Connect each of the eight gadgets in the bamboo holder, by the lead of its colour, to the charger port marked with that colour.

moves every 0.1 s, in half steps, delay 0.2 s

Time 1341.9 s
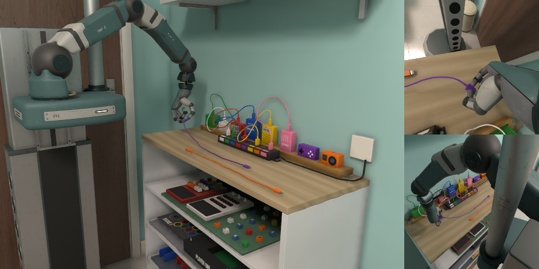C515 R491576609547581465424557531004t518533606i518560608m507545563e441466568

R498482492509534489500
R498482492509536489500
R500482493511536490500
R500484493511536490500
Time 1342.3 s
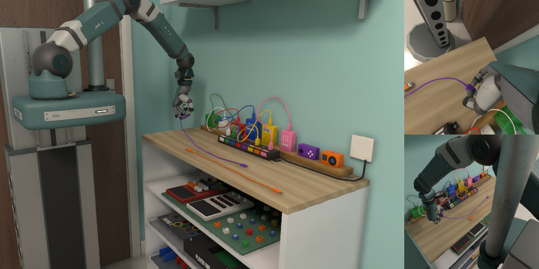C515 R491572607544580459440560553004t518533606i518560608m507545563e438460564

R501484491513534492500t500506498i501492496
R499484490513534492500
R499484490512536493500
R502486489513536494500
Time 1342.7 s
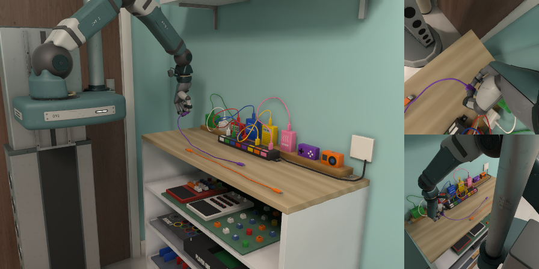C515 R491568605538581455461558571004t518533606i518560608m507545563e436454560

R503488488513534494500
R504490486513534494500
R505490484515534495500
R505490484515536495500
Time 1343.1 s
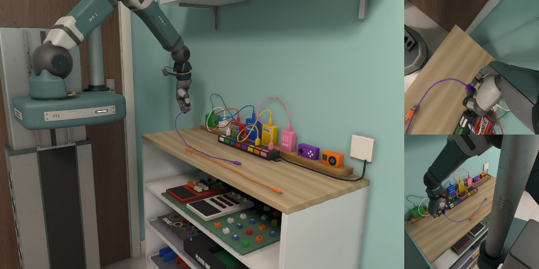C515 R491566603529584454484552584004t518533606i518560608m507545563e434450555

R505490484515532495500
R502496489509520497500
R500498496
hold
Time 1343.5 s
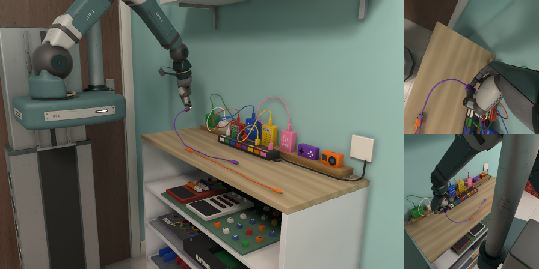C515 R492564600521587456508543590004t518533606i518560608m507545563e433447552

hold
hold
hold
hold
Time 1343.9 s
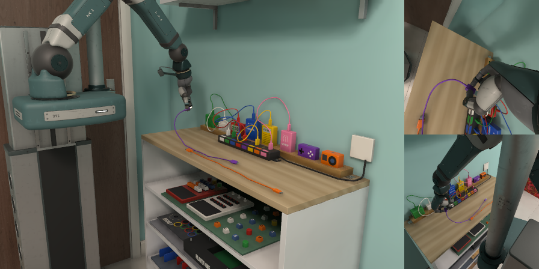C515 R492564600521588457509542590004t518533606i518560608m507545563e433447552

B505500500
B514500500
B525500500
B535500500
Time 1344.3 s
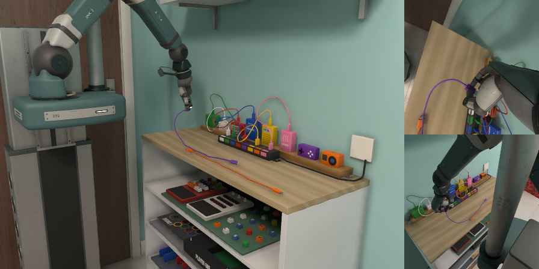C515 R493564599521588456509543590004t518533606i518560608m507545563e434447550

B544500499
B552500499
B558500500
B563500500
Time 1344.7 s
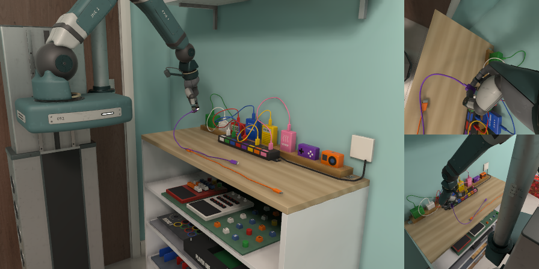C515 R502564585521588457509543590004t518533606i518560608m507545563e445447535

B566500500
B568500499
B567500499
B566500499
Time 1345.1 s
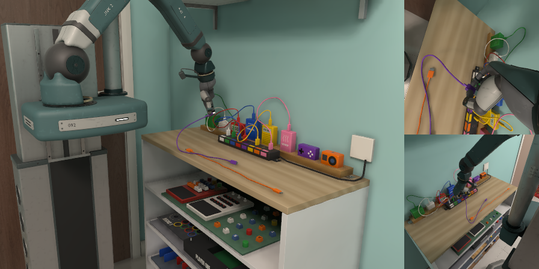C515 R518564563521588457509543590004t518533606i518560608m507545563e461447512

B562500500
B556500500
B548500500
B540500500
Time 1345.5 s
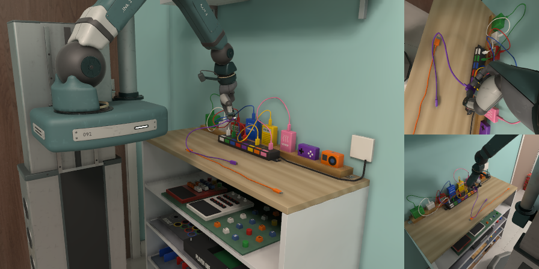C515 R534564540521588457509542590004t518533606i518560608m507545563e476447490

B531500500
B521500500
B510500500
hold
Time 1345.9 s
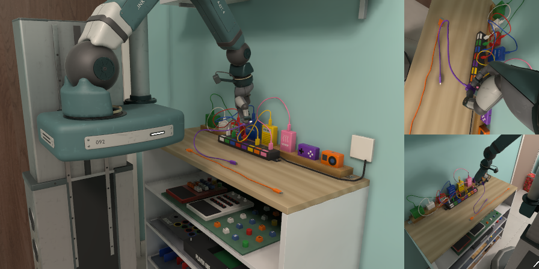C515 R543564526521588457509542590004t518533606i518560608m507545563e484447478

hold
hold
hold
hold
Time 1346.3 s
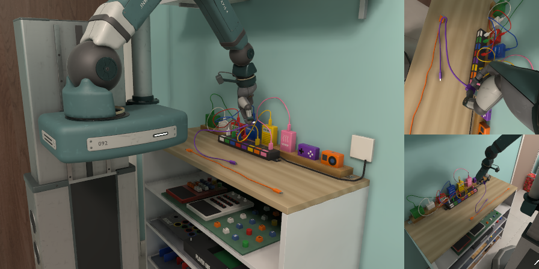C515 R544564526521588457509543590004t518533606i518560608m507545563e484447478

hold
hold
hold
hold
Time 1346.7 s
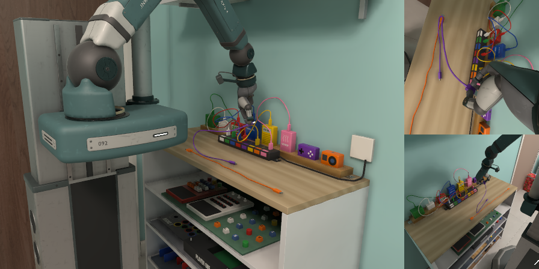C515 R544564526521588457509543590004t518533606i518560608m507545563e484447478

hold
hold
hold
hold
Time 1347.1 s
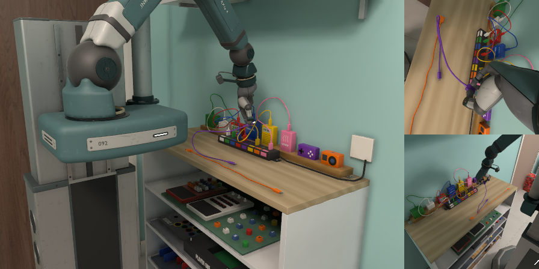C515 R544564526521588457509543590004t518533606i518560608m507545563e484447478

hold
hold
R510504499506514499500
R523510498511528498500
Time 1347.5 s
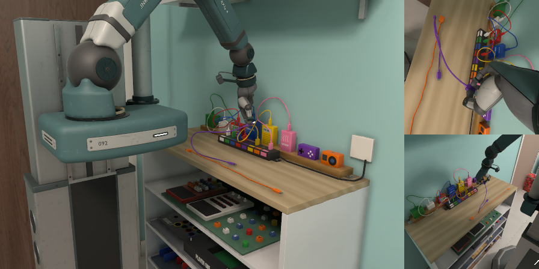C515 R544564526521588457509543590004t518533606i518560608m507545563e484447478

R527514496513532499500
R528512497514532500500
R527510498516532498500
R525512497516532498500
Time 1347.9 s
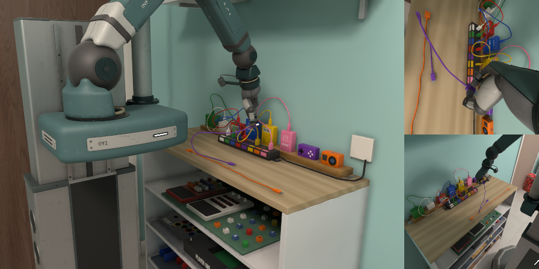C515 R548566525513591460526536590004t518533606i518560608m507545563e487448477

R525514497516532498500
R524516499517532499500
R523516501517532499500
R523516501517530499500
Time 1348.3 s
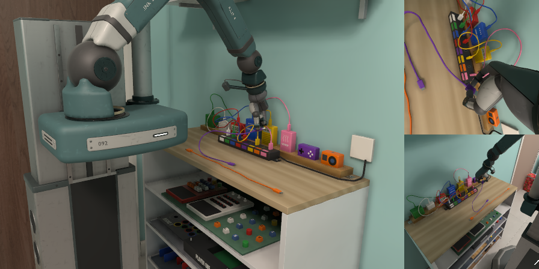C515 R553569526505595469548525584004t518533606i518560608m507545563e490450477

R524518503517530499500i502492495
R523518505519530500500
R522520507519530500500
R522520507519530500500
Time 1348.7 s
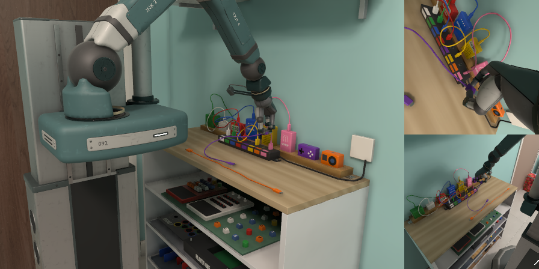C515 R558573527499598481566515573004t518533606i518560608m507545563e494453477

R519522507521530501500
R519522507522528500500
R521522509522528500500
R519522507521526501500
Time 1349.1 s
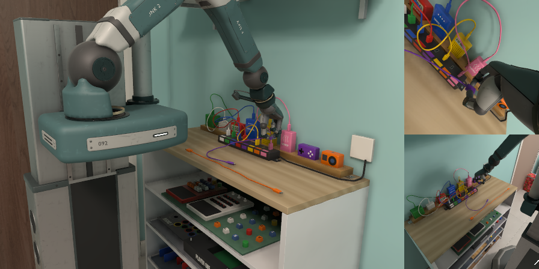C515 R563578529496600496581506558004t518533606i519560608m507545563e497457479

R511514505512516500500
hold
R500498500501500498500
hold
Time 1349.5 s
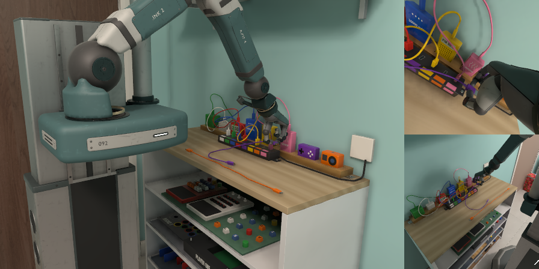C515 R566581531495600508589501546004t518533606i519560608m507545563e499460479

hold
hold
hold
hold
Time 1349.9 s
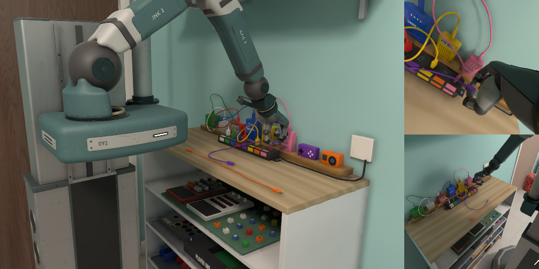C515 R566581531496600508589500546004t518533606i519560608m507545563e499460479

hold
hold
hold
hold
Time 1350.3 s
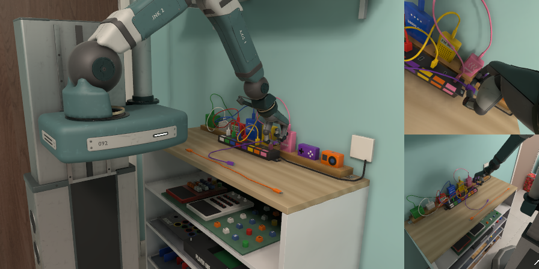C515 R566581531496600508589500546004t518533606i519560608m507545563e499460479

hold
hold
hold
hold
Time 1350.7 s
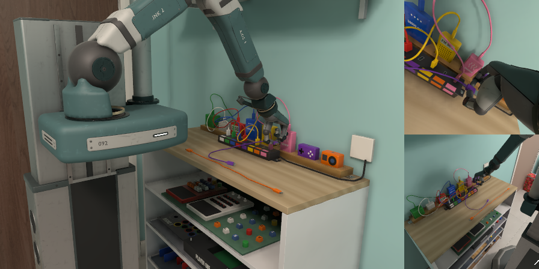C515 R566581531496600508589500546004t518533606i519560608m507545563e499460479

hold
hold
Rt501505498
hold
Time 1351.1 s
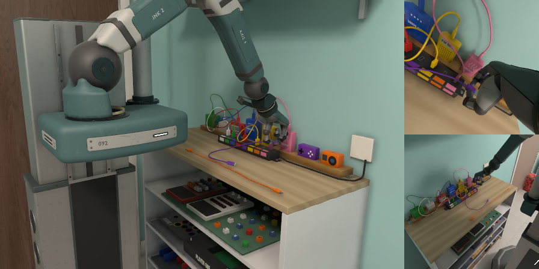C515 R566581531496600508589500546004t518533606i519560608m507545563e499460479

hold
hold
hold
hold
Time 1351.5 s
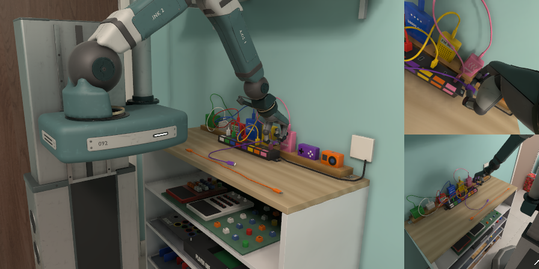C515 R566581531496600508589500546004t518533606i519560608m507545563e499460479

hold
hold
hold
hold
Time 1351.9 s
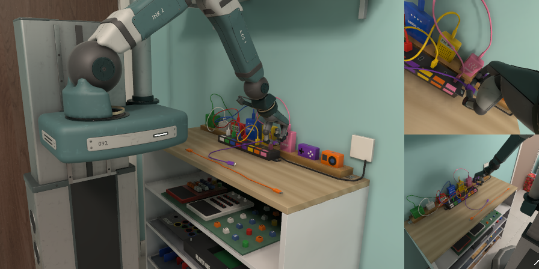C515 R566581531496600508589500546004t518533606i519560608m507545563e499460479

hold
hold
hold
hold
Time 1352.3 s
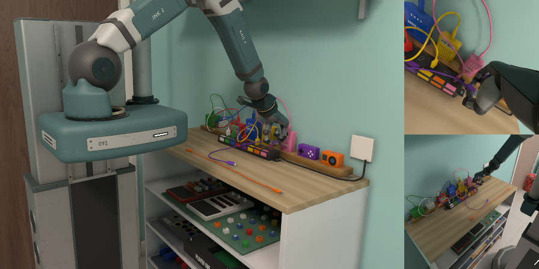C515 R566581531496600508589500546004t518533606i519560608m507545563e499460479

hold
hold
hold
hold
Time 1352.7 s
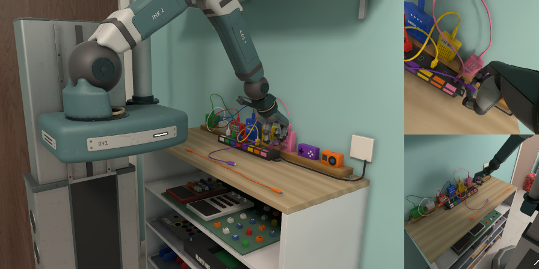C515 R566581531496600508589500546004t518533606i519560608m507545563e499460479

hold
hold
hold
hold
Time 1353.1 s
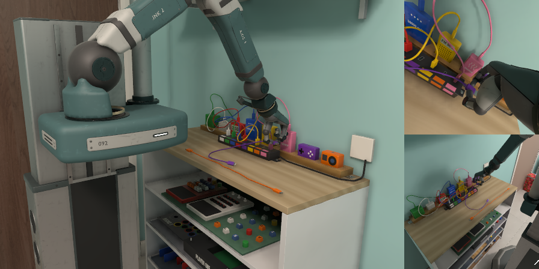C515 R566581531496600508589500546004t518533606i519560608m507545563e499460479

hold
hold
hold
hold
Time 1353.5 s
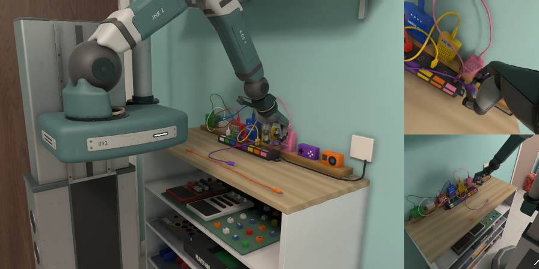C515 R566581531496600508589500546004t518533606i519560608m507545563e499460479

hold
hold
hold
hold
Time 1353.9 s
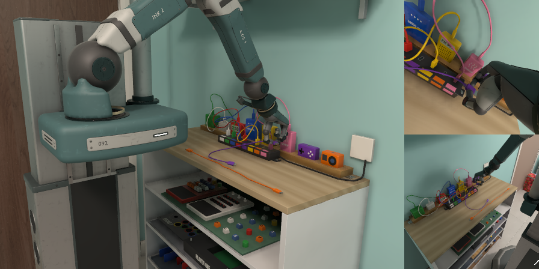C515 R566581531496600508589500546004t518533606i519560608m507545563e499460479

hold
hold
hold
hold
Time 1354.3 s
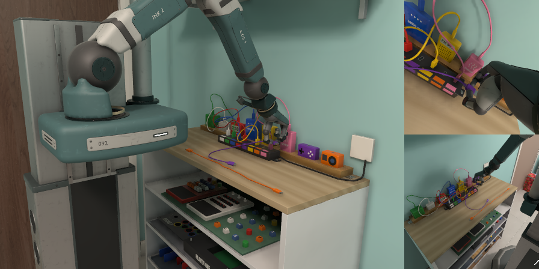C515 R566581531496600508589500546004t518533606i519560608m507545563e499460479

hold
hold
hold
hold
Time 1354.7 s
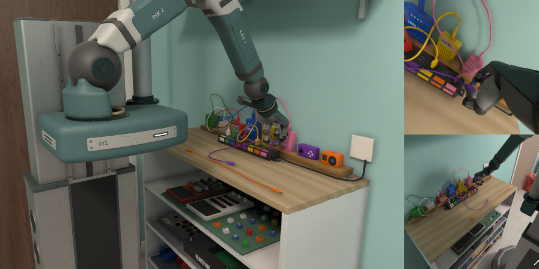C515 R566581531496600508589500546004t518533606i519560608m507545563e499460479

hold
hold
hold
hold
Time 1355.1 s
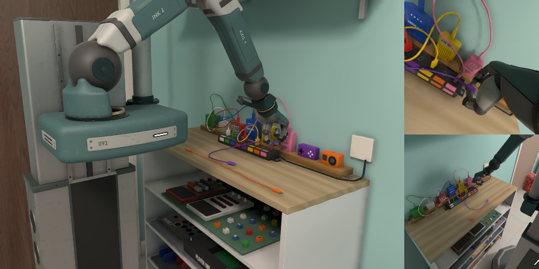C515 R566581531496600508589500546004t518533606i519560608m507545563e499460479

hold
hold
hold
hold
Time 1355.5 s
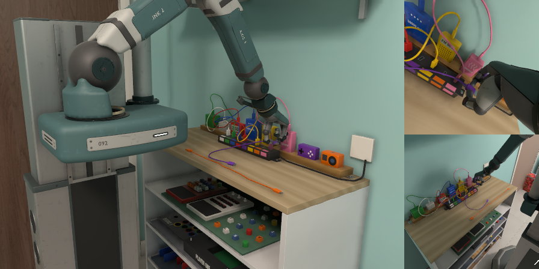C515 R566581531496600508589500546004t518533606i519560608m507545563e499460479

hold
hold
hold
hold
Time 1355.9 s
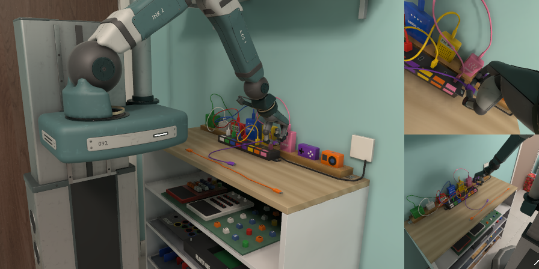C515 R566581531496600508589500546004t518533606i519560608m507545563e499460479

R501514498
R499528497
R498532499
R500526500
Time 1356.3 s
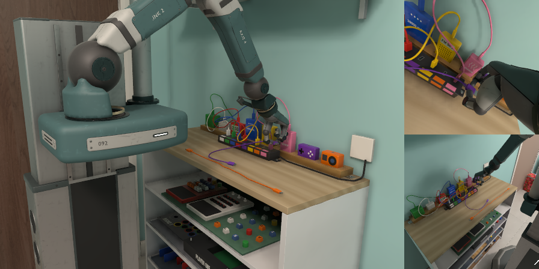C515 R566583531496600508589500546004t518533606i519560608m507545563e500462480

R500522500
R500516500
hold
hold
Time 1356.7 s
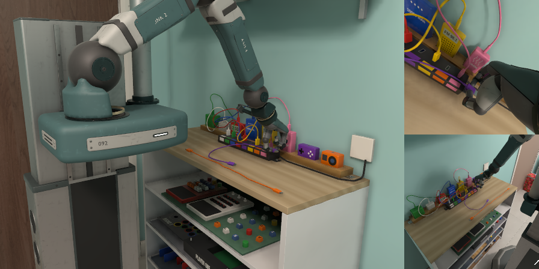C515 R566589531496600508589500546004t518533606i519560608m507545563e502465481

hold
hold
R501504498t500504499i501493496
R499508497i501494497
